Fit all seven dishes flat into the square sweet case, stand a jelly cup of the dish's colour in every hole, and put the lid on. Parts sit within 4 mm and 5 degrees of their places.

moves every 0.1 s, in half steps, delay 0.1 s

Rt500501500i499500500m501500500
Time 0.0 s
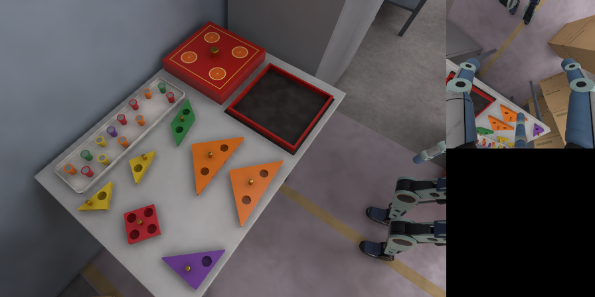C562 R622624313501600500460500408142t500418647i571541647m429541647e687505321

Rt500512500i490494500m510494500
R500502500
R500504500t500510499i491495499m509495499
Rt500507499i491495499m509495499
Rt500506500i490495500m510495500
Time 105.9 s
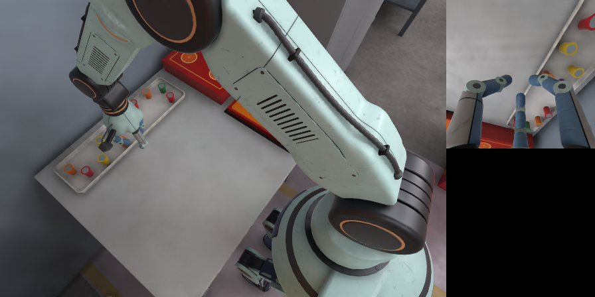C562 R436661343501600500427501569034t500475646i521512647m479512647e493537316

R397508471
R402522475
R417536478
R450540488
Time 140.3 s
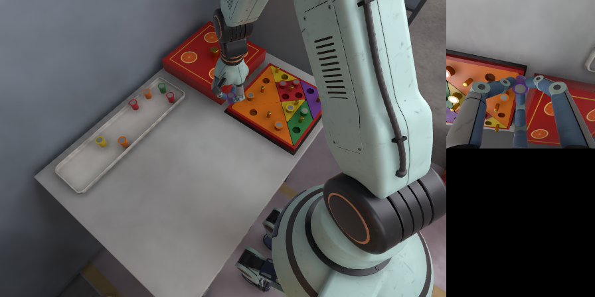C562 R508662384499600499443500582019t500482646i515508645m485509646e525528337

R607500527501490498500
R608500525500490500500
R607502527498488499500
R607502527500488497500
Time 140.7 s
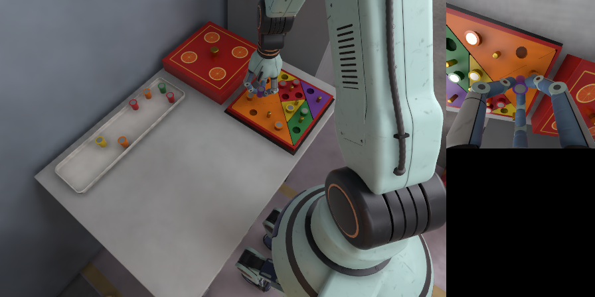C562 R532662389499600499437500578019t500482646i515508645m485509646e536527341

R610500526501490498500
R610500526501490498500
R605504526501490498500
R603514526500492497500
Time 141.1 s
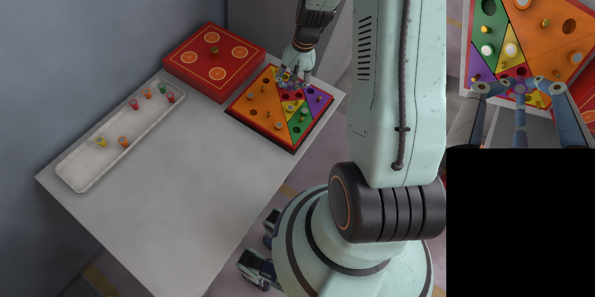C562 R555662395499600499430500572019t500482646i515508645m485509646e548528345

R593522522500494497500
R565528516
R536528509
R513516502
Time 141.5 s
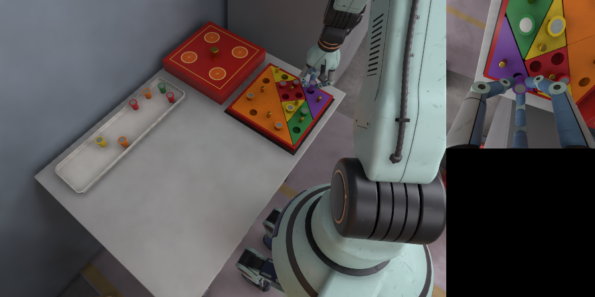C562 R572667399499600499428500569019t500482646i515508645m485509646e559533351

Rt500509496i490496496
hold
hold
hold
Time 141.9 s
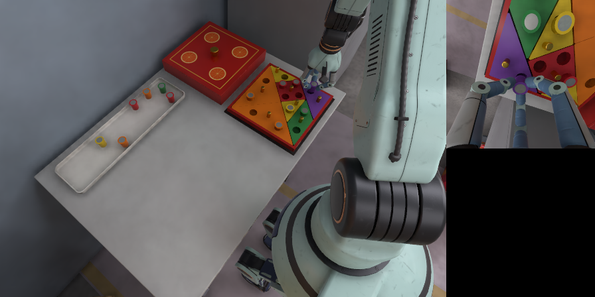C562 R573669399500600499428500569019t500482646i515509646m485509646e560534352

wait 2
R499504502
R498508503
R498508503
R499508502
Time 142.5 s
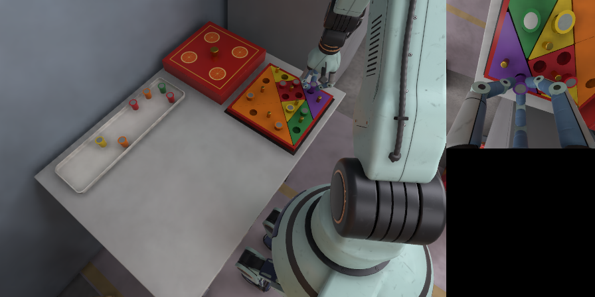C562 R573669400500600499428501569019t500482646i515509646m485509646e560535353

R500512500
R500516500
R500516500
R500516500
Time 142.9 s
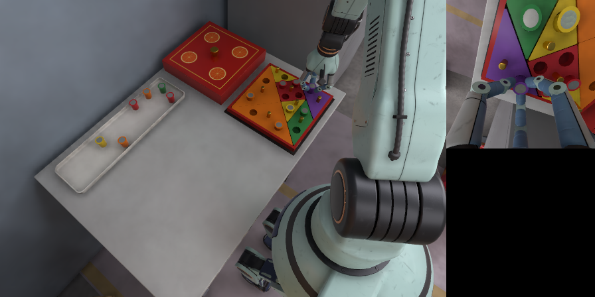C562 R573672400500600499428501569019t500482646i515509646m485509646e560537354

R500510500
R500504500
hold
hold
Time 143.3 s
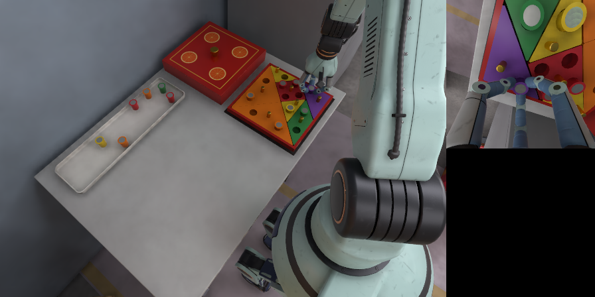C562 R573674400500600499428500569019t500482646i515509646m485509646e560538355

R500500500t500504498i494497498m505497498
Rt500499500i499500500m501500500
R500498500t500498500i502501500m498501500
Rt500496500i504502500m497502500
R500496500t500494500i506504500m494503500
R500492500t500494500i506503500m494503500
R498482499
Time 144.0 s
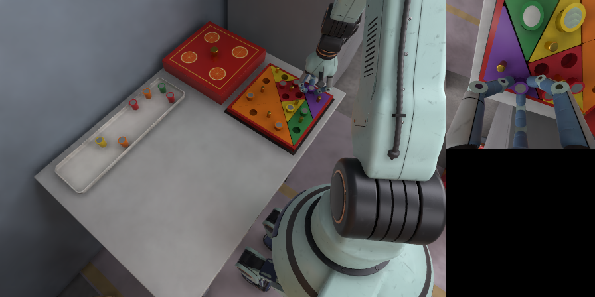C562 R573674400500600499428500569028t500478646i519511646m482511646e560538355

R491470498
R462458497t500499500
R429456495
R407468491t500502500i496498499m504498499
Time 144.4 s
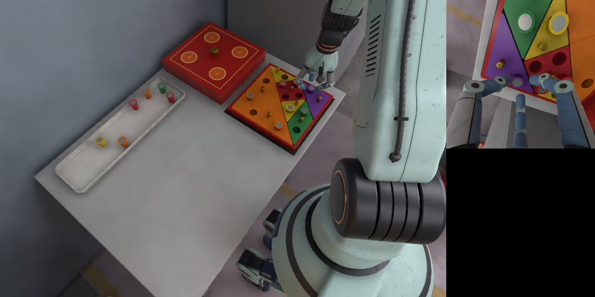C562 R569667400500600499428500569037t500474646i523513646m477513646e557533351

R397482491500502500500t500502500i499500500m501499500
R394494491i496498499m504498499
R394500491500502503500t500499501i501501501m499500501
R393500490t500502500i496498499m504498499
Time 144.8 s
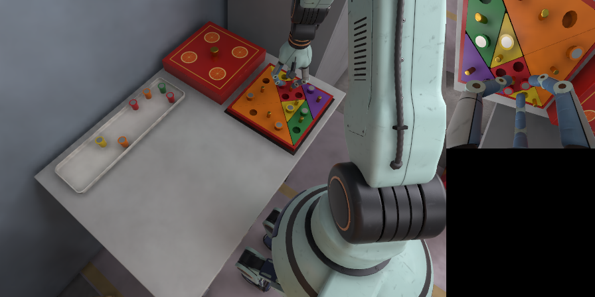C562 R548663398501600500429501570033t500475646i521512646m479512646e546530347

R393500490499502502500t500500501i501501501m499501501
R396500490
R394500491
R394500491500502503500
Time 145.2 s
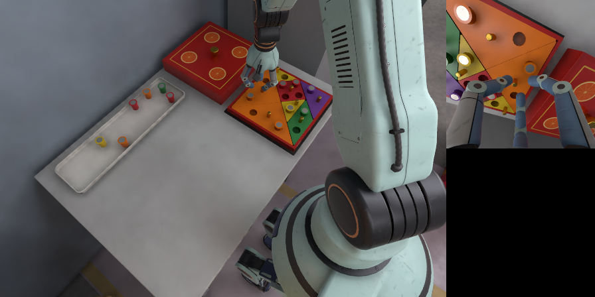C562 R525663396500600499430501571032t500475647i520512646m480512646e534531344

R393500490i501500500m499500500
R393500490500502500500
R394500491500502500500
R393500490
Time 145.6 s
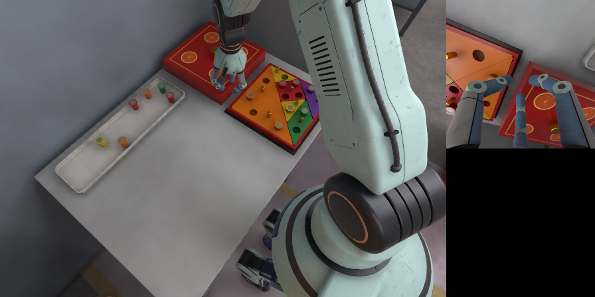C562 R502663394500600500430501572034t500475647i521512647m479512647e523533342

R394500489500502503500
R396500490
R396500490499502502500
R394500491
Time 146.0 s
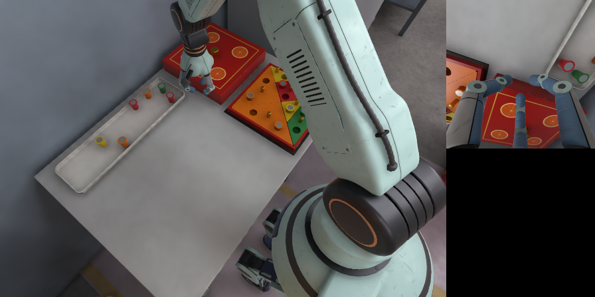C562 R478663392500600500432500573034t500475647i522512647m478512647e512539340

R394500491500502500500
R396500490
R396500490500502503500
R396502490500502503500
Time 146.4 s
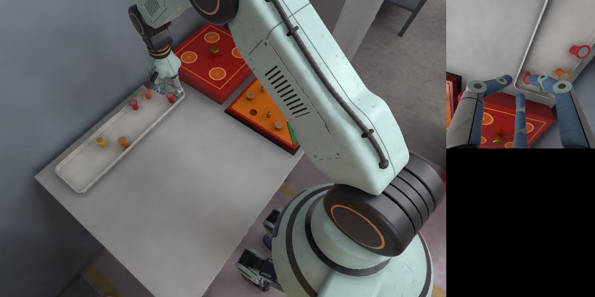C562 R455663390501600499433501574034t500475647i522512647m478512647e501548339

R397506491
R399516492
R410528493502502501500
R442534494
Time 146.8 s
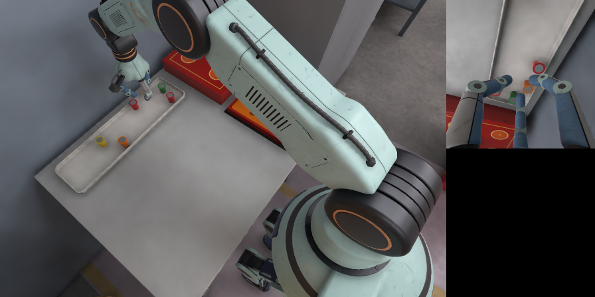C562 R433664388501600499433501574034t500475647i522512647m478512647e491562338

R472530497
R491516498
hold
hold
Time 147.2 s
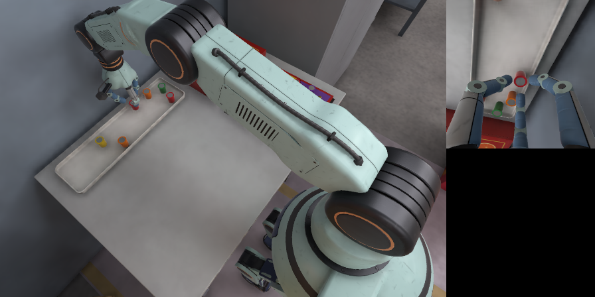C562 R425670387501600500434501575034t500475647i522512647m478512647e486573337

hold
hold
R500506500
R500512500
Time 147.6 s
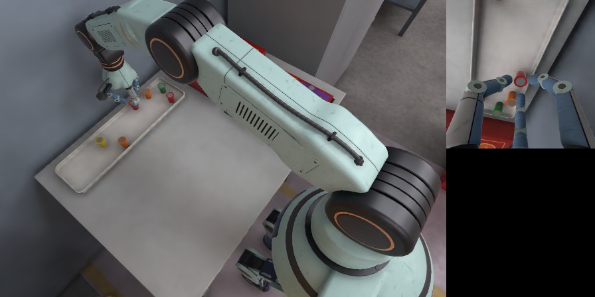C562 R425670387500600500434500575034t500475647i522512647m478512647e486572337

R500518500
R500518500t500502499i499499499m501499499
R500516500i499499500m501499500
R500510500t500506500i495497500m505497500
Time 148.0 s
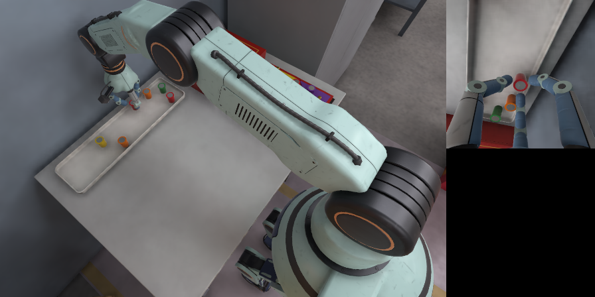C562 R425674387500600500434500575032t500476647i521512646m479512646e486574338

R500506500t500504500i492495500m508495500
Rt500504500i496498500m504498500
Rt500501500i499500500m501500500
R500498500t500505498i495498497m505498497
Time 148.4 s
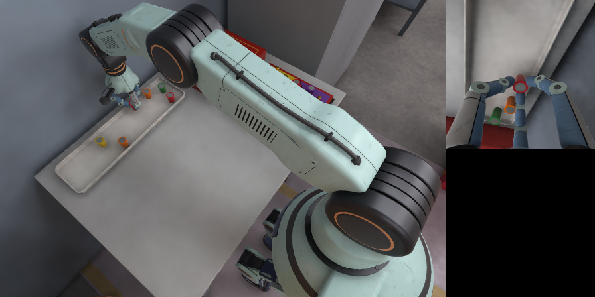C562 R425675387500600500434500575024t500480647i517510647m483510647e486575338

R500484500t500508497i490494495m510494495
R504466501t500510495i488493493m512493493
R527448500500502500500t500509496m511493494
R555440503500504500500i490494495m510494495
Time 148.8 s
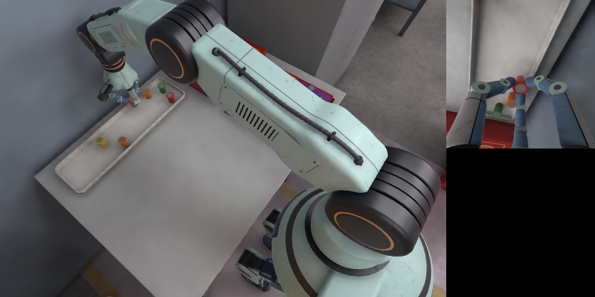C562 R426670387500600500434500575019t500482646i515509645m485509645e487572337

R581452505498512499500
R600474507498520499500
R607490507498524499500
R610496506500526500500
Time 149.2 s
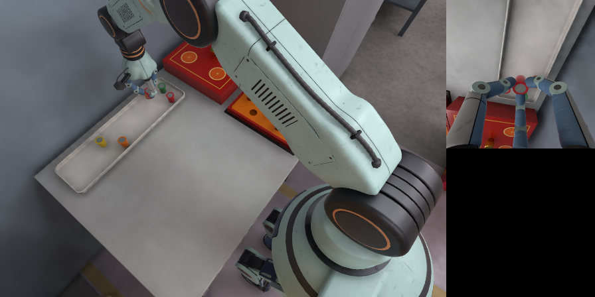C562 R444662388500600500443500582019t500482646i515509645m485509645e495554337

R610500506500526500500
R610500506498526499500
R610500506498526499500
R607500507500526497500
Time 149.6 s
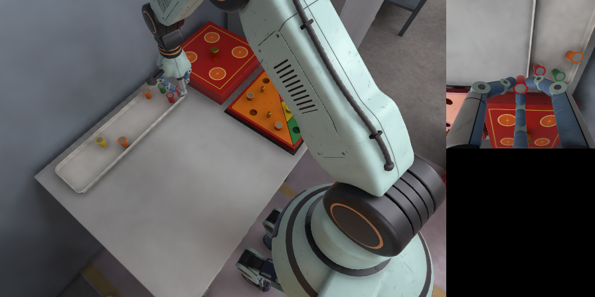C562 R468661389499600500460500592019t500482646i515509645m485509645e507541338

R607500507500526497500
R610500506498526499500
R610500506498528499500
R610500506501528498500
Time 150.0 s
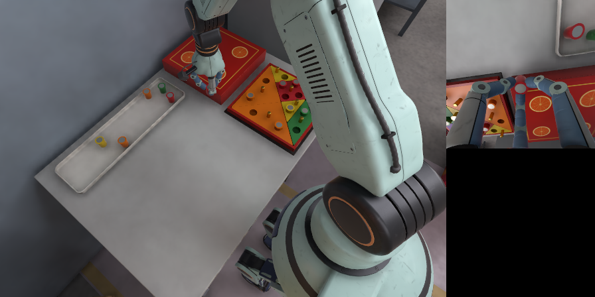C562 R492661391499600499479501598019t500482646i515509645m485509645e518534340

R610500506501526498500
R610500506498526499500
R608500508498526499500
R610500506500526497500
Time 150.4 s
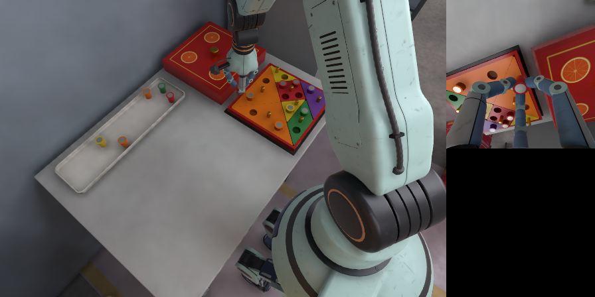C562 R516661392499600499499501600019t500482646i515509645m485509645e529530341

R610502506501526498500
R608506505500526500500
R605516506498522499500
R594526507500514497500
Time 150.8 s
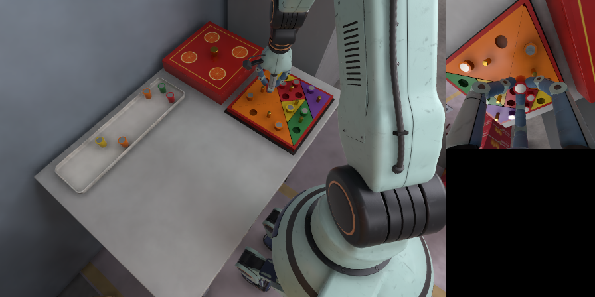C562 R539662393499600499519501598019t500482646i515509645m485509645e540528344

R562530504501508498500
R532530501
R510518500
R502506501
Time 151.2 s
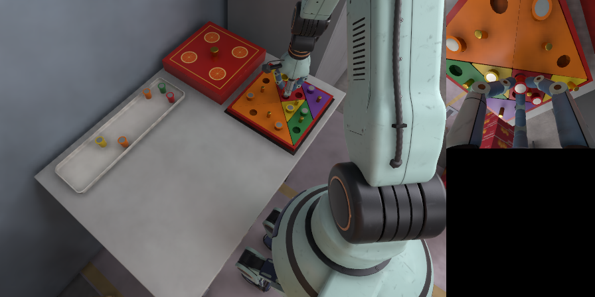C562 R551668394499600499524501597019t500482646i515509645m485509645e547531348

hold
hold
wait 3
R501504498
R501510498
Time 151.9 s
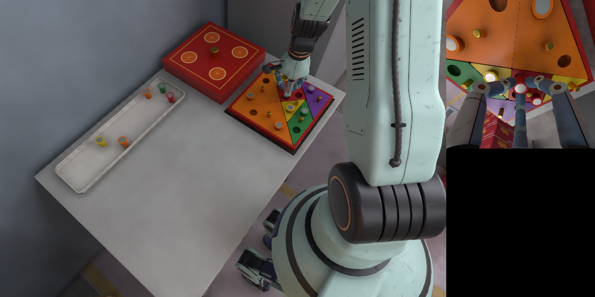C562 R551669394499600500524500597019t500482646i515509645m485509645e547532349

R501516498
R500518500i491493495m509493495
R500518500
R500516500
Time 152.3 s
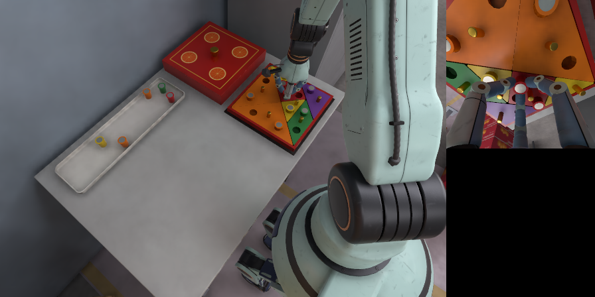C562 R551672394500600500524501597019t500482646i515508645m485508645e547534351

R500510500
hold
hold
Rt500506497i493495497m507495497
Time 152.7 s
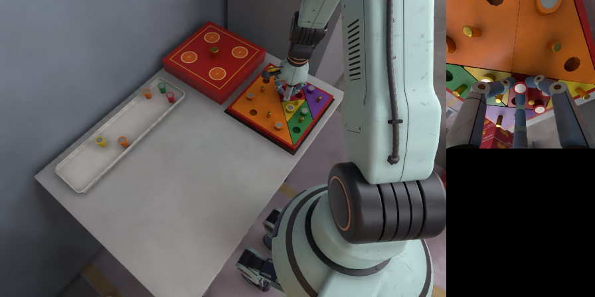C562 R551674394499600500524500597019t500482646i516508645m485508645e547535352

R500498500t500502499i498498499m502498499
R500496500t500499500i501501500m499501500
Rt500497500i503502500m497502500
R500496500t500495500i504502500m496502500
R500494500t500494500i505503500m494503500
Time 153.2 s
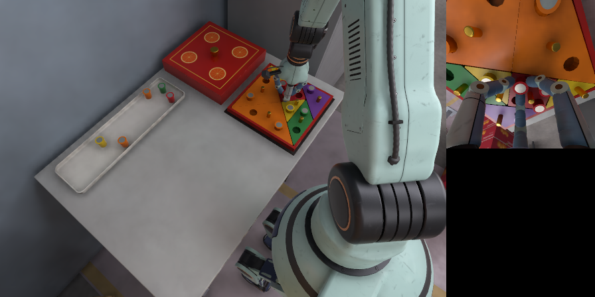C562 R551673394499600500524500597025t500479646i518510646m482510646e547535352

R500482500m496503501
R494470501i503502501m497502501
R473454503
R448444504i500501500m501500500
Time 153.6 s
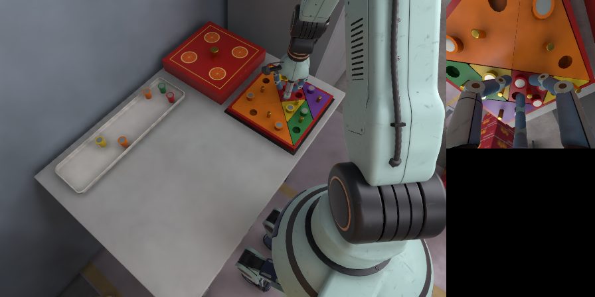C562 R550668394499600500524500597035t500474646i522512646m478512646e547532349

R422456507t500503499i495498498m505497498
R406476510t500499501i499500500m501500500
R397490511t500502500i496498499m504498499
R397496511t500506498i492495497m508496497
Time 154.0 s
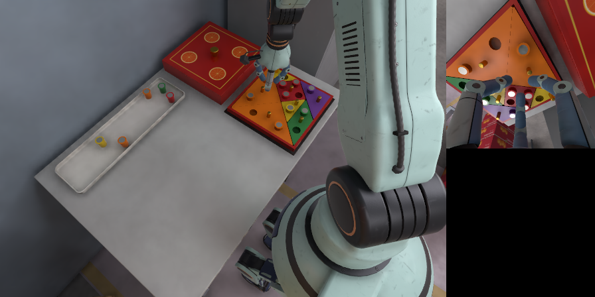C562 R533660396500600500524500597032t500475646i520512646m480511646e540528344

R396500510t500501500i502501501m498501501
R396500510t500498501
R396500510
R396500510
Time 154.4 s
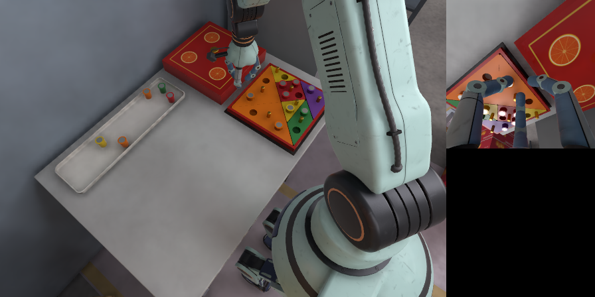C562 R510660398500600500524500597031t500476646i520512646m480512646e529531343

R398500509
R396500510
R396500510
R397500511
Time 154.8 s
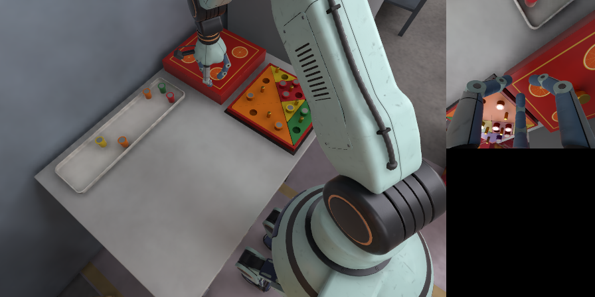C562 R487660400500600500524500597034t500475647i522513647m479512647e519538344

R396500510
R396502510
R398504509
R401510509
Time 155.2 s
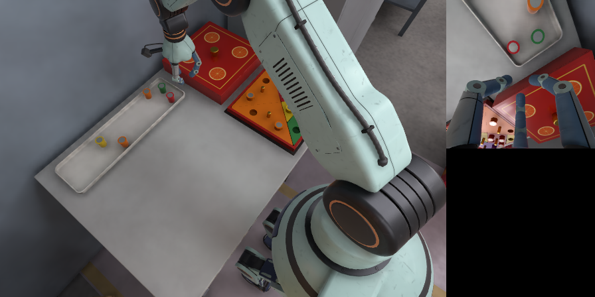C562 R465660403500600499524500597034t500475647i522513647m479512647e508547344

R408524509
R421538509
R455542504
R484536501
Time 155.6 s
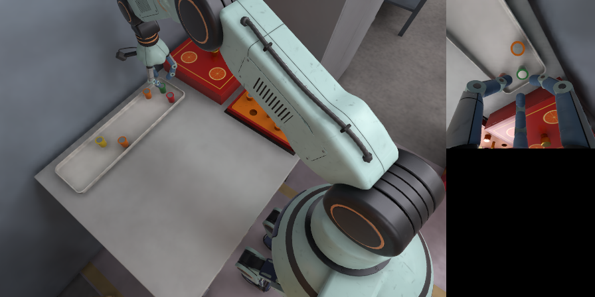C562 R447666404501600499524501597034t500475647i522513647m479512647e498563346

R497520500
hold
hold
R503500500
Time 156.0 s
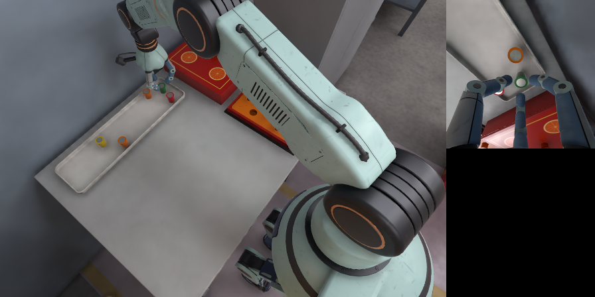C562 R446670405500600500524500597034t500475647i522513647m479512647e497568347

hold
hold
hold
R502506501
R503514502
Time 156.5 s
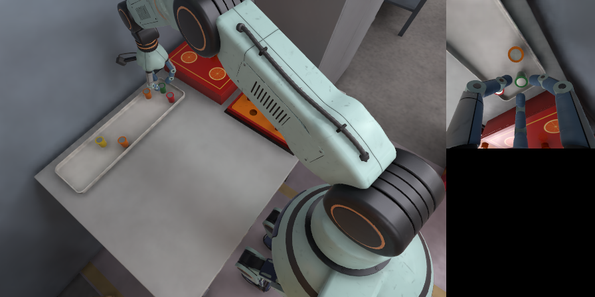C562 R446670404500600500524500597034t500475647i522513647m479512647e497567347

R503522502
R502522501t500501500i499499500m501499500
R502518501t500504499i495497498m505497498
R500510500t500505500i496497500m504498500
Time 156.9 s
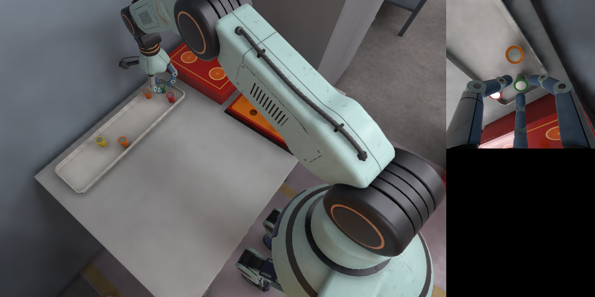C562 R447674405500600500524500597033t500476646i521512647m479512647e497570347

R500506500t500504500i496498500m504498500
R500504500t500504501i497498501m503498501
R500502500t500504500i496498500m504498500
R500498500t500505500i496497500m504497500
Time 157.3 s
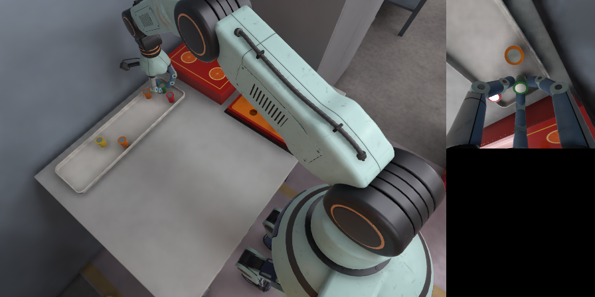C562 R447676405500600500524500597023t500481647i517510647m483510647e497571348

R500482500t500503498i497498498m504498498
R504464498t500506497i492495496m508495496
R526446489t500509495i488493493m513493493
R550436480i487493493m512493493
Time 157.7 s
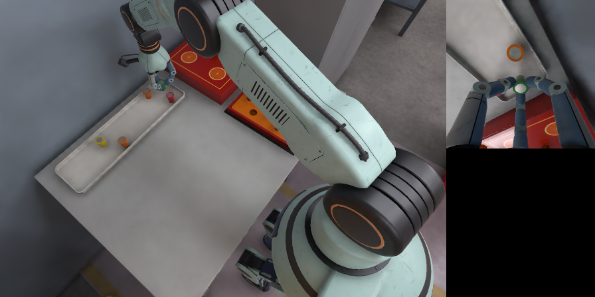C562 R448670404500600500524500597020t500482646i516509647m485509647e497568347

R577450470t500509496
R596472461498500499500i488494494
R603490459
R604496460
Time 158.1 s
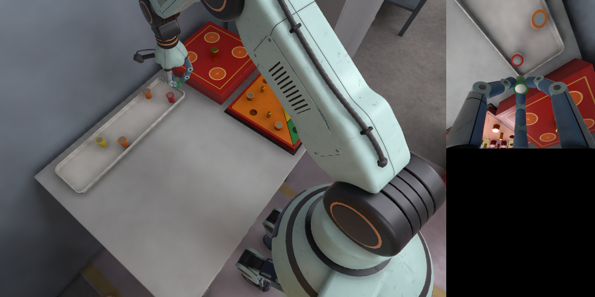C562 R465661397499600500524500597019t500483646i515509646m485509646e506548343

R604500460
R605500459
R605500459
R605500459
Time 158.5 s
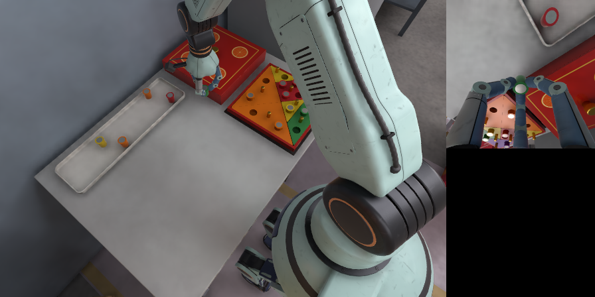C562 R488661388499600500524500597019t500483646i515509646m485509646e516535339

R604500457
R604500457
R603500459
R605500459
